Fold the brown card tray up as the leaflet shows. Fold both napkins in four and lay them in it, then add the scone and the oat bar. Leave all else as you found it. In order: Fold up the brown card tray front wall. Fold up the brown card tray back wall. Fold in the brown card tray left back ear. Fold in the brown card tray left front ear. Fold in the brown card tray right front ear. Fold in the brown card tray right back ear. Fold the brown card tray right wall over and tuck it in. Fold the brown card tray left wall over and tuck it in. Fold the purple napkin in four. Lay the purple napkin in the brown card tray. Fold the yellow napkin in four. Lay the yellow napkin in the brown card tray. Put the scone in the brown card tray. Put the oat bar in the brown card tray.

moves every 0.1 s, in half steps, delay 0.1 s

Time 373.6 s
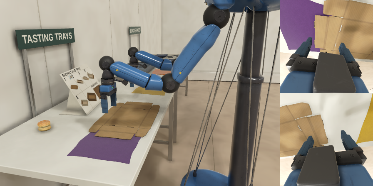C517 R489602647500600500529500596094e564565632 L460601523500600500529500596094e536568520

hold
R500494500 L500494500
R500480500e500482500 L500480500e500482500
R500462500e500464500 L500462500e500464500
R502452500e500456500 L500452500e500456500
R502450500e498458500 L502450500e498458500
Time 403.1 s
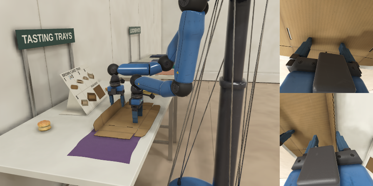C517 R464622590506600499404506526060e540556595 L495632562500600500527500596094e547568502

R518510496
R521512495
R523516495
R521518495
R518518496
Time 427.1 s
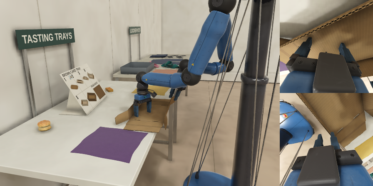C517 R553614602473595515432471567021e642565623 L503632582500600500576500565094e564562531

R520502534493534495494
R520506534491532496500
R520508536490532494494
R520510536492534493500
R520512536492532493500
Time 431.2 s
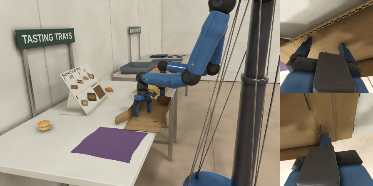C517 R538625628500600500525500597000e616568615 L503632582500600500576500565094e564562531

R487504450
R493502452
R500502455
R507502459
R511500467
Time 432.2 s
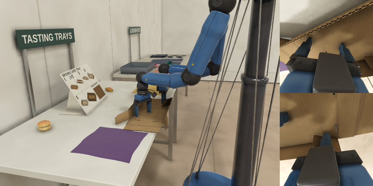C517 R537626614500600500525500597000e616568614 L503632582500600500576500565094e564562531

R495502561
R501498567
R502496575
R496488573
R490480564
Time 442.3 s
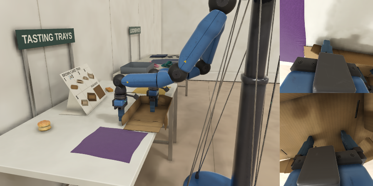C517 R521632603500600500525500597094e600566612 L475629549500600500525500597000e549558524

L559504487
L560504503
L559504518
L552504531
L543504544
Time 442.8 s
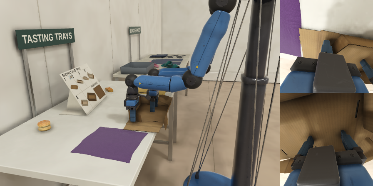C517 R521632603500600500525500597094e600566612 L492630551500600500525501597000e565564521

L530502553
L517502558
L504502556
L493502553
L484502547
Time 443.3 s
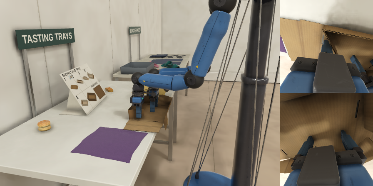C517 R521632603500600500525500597094e600566612 L496630565500600499525501597000e564564525

L478502540502500500500
L485502524
L495502505
L506500480
L514502460
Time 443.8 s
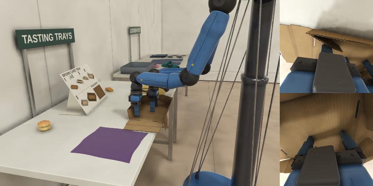C517 R521632603500600500525500597094e600566612 L495629569500600500525500597000e562563527

L511504446
L501502440
L489492431
L485480425
L496460437
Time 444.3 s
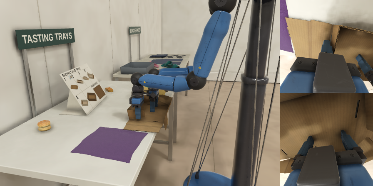C517 R521632603500600500525500597094e600566612 L495627551500600501525500597000e568566520

L507448457
L505464478
hold
hold
L497502503
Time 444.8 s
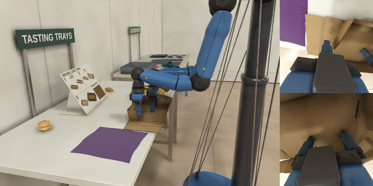C517 R521632603500600500525500597094e600566612 L497619545500600500525500597000e571566517

L500500500
L515496495
L533490491
L546484488
L554482484
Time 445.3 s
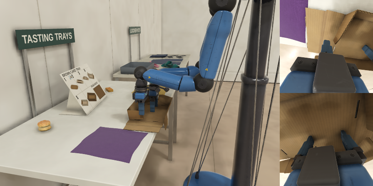C517 R521632603500600500525500597094e600566612 L504617543500600500525500597000e578567515

L562482482
L570484482
L574488484
L577490485
L579492487
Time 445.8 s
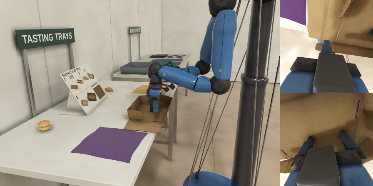C517 R521632603500600500525500597094e600566612 L524612538499600500525500597000e597568508

L579500487
L569518489
L556536494
L533552499
L511562502
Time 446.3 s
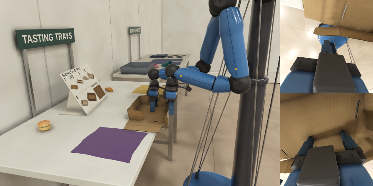C517 R521632603500600500525500597094e600566612 L542618536500600500525500597000e612564499

L498558502
L496548501
L496528501
hold
hold
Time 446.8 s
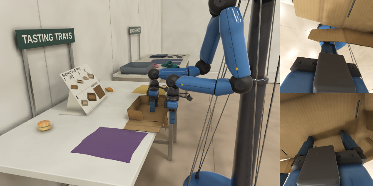C517 R521632603500600500525500597094e600566612 L542628536500600500525500597000e612564499

hold
hold
L472504494
L446508487
L437506492
L436504500
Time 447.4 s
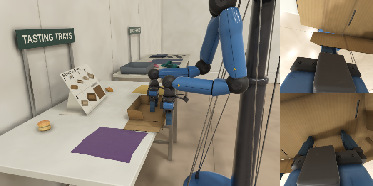C517 R521632603500600500525500597094e600566612 L534629534500600500525500597000e607566504

L438502514
L440500526
L449500538
L459500548
L471502554
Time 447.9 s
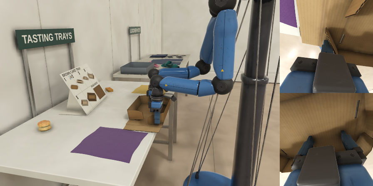C517 R521632603500600500525500597094e600566612 L520629542500600500525500597000e593568509

L482502557
L497502558
L508500556
L517502549
L524502542
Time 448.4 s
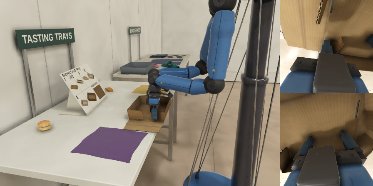C517 R521632603500600500525500597094e600566612 L521629557500600500525500597000e587568512

L528502533
L528502525
L516502515
L501502504
L479502488
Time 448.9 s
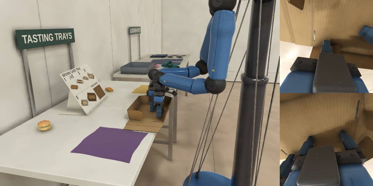C517 R521632603500600500525500597094e600566612 L527629562500600500525500597000e588568512

L463502471
L460502460
L464500451
L470492437
L477482425
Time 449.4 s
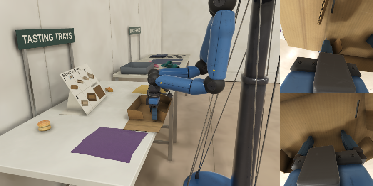C517 R521632603500600500525500597094e600566612 L518628550500600501525499597000e588568512

L485470423
L493464430
L495476458
hold
hold
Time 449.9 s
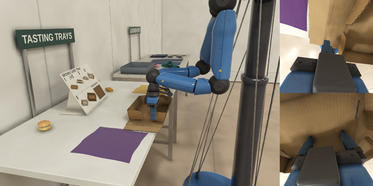C517 R521632603500600500525500597094e600566612 L516622536500600501525499597000e591568510

hold
hold
hold
L499502488511500495500
L501500477525500492500
L501500467531500491500
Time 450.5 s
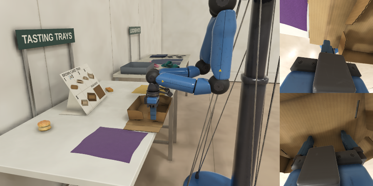C517 R521632603500600500525500597094e600566612 L517622534502600506525493597000e593568510

L502502461531500491500
L504502454531500493500
L506502452529500493500
L503506450529500492500
L501512451529500492500
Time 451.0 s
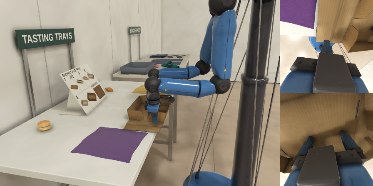C517 R521632603500600500525500597094e600566612 L519622522509593536524463590000e591568512

L501526459529500492500
L502540471526500490500
L498546484517500494500
L497548495
L498544502
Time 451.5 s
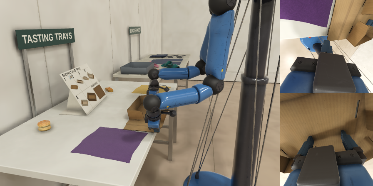C517 R521632603500600500525500597094e600566612 L520631513514581556521442579000e584568509

L499536504
L498520502
L496508501
hold
hold
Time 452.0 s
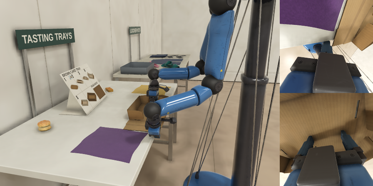C517 R521632603500600500525500597094e600566612 L520637514514582556521443579000e583568509

L501500512
L503496524
L500482518
L498468509
L496460511
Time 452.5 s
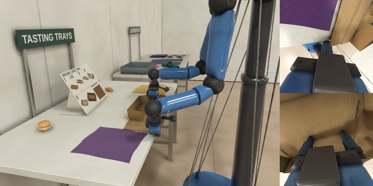C517 R521632603500600500525500597094e600566612 L521634517514582555521443580000e586568510

L493456516
R502524500 L492456520504500499500
L495456524505500497500
L498456527515500495500
L500460527525500492500
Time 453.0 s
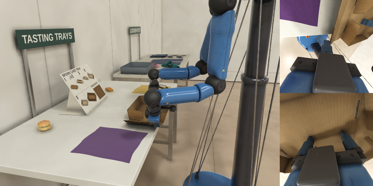C517 R521632603500600500525500597094e600566612 L521621521515580558520441578000e587568511

L500476516520500496500
L497492507508500498500
hold
hold
L494494520515500495500
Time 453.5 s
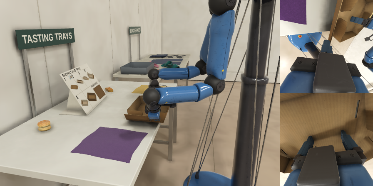C517 R521632603500600500525500597094e600566612 L521617524517573566518432571000e586568510

L493488541531500491525
L481498545535500490500
L471512543535500490540
L461516548533500493540
L458514552531498493531
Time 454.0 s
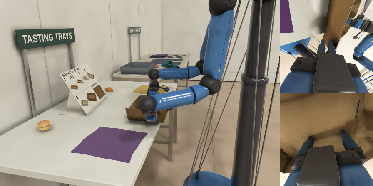C517 R521632603500600500525500597094e600566612 L517617534522551583513414549028e576567507

L459506556525498492500
L462496560517500494500
L467490556510500498500
L474490551
L483492543
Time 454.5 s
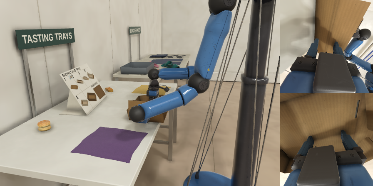C517 R521632603500600500525500597094e600566612 L508616549524534591509406533052e566565508

L491496535
L498500527
L501500522
L501500514
L498502509
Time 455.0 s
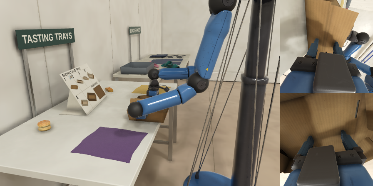C517 R521632603500600500525500597094e600566612 L507615556523534591509406533052e567566509

L497504505
hold
hold
L499506506484500503500
L500508508469500507500
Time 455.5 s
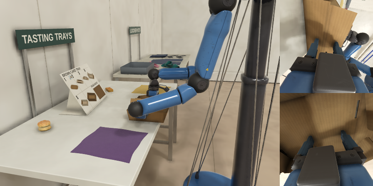C517 R521632603500600500525500597094e600566612 L507615557523535591509406534052e569566510

L500508510463500508500
L500508510463500508500
L500510510463500508500
L500510510463500508500
L500510508465500508500
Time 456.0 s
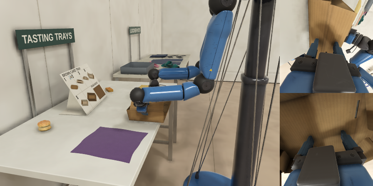C517 R521632603500600500525500597094e600566612 L508616559519565574516424563052e576567512

L500512508465500508500
L500512508463500508500
L500512508463500508500
L499512506463500508500
L497512505467502507500
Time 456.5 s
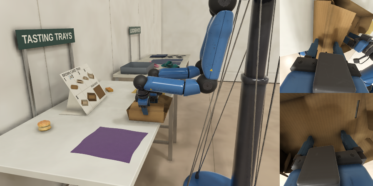C517 R521632603500600500525500597094e600566612 L508617560512587548521451584051e578568514

L497510505479502505500
L497508503
hold
hold
hold
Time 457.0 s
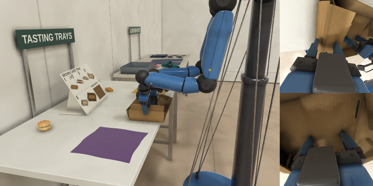C517 R521632603500600500525500597094e600566612 L508618560509593537523462590051e578568514

hold
hold
hold
hold
hold
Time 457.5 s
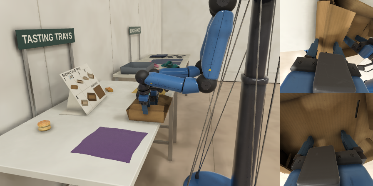C517 R521632603500600500525500597094e600566612 L508618560509592537523462589051e578568514

hold
hold
L495504497502498500500
L493500489506498499500
L493494485509500496500
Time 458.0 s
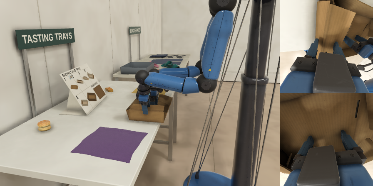C517 R521632603500600500525500597094e600566612 L508617560509592539523460589052e579568514

L493492485511500495500
L493492489512500497500
L494494491512500497500
L495498495
hold
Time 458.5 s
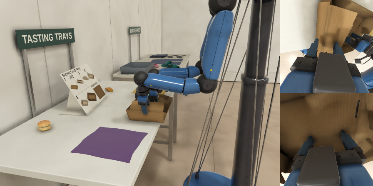C517 R521632603500600500525500597094e600566612 L507614557512586549522450584052e578568513

hold
L497508503496500499495
L497512505492500500491
L497514507488500503500
L497514507486500503487
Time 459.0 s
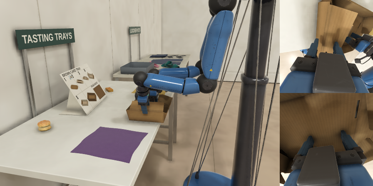C517 R521632603500600500525500597094e600566612 L508615557512588546522453585046e578568514

L497516505482500504500
L497518505480500504500
L497520505479500505500
L497520503479500505500
L496516501486500503500
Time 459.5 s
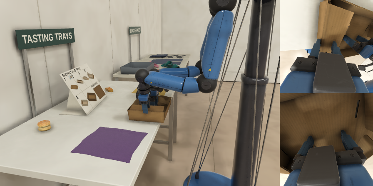C517 R521632603500600500525500597094e600566612 L508618559508595531524468592039e578568515

L496510501494500501500
hold
hold
L496514499484500503490
L496520499473500506484
